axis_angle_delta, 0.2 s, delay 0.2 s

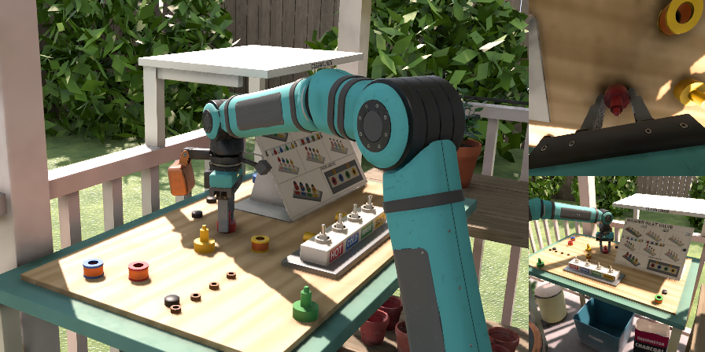R 810 -13 29, 0 0 -100, -77 64 0, 41. Base. Camera -384 609 517, 83 -49 -27, -51 -86 2

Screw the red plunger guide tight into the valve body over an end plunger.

position: -2.8 -0.7 3.0; rotation: 0.00 0.01 1.00 12.6; gripper: 3.7
base: 0.0 0.0 0.0
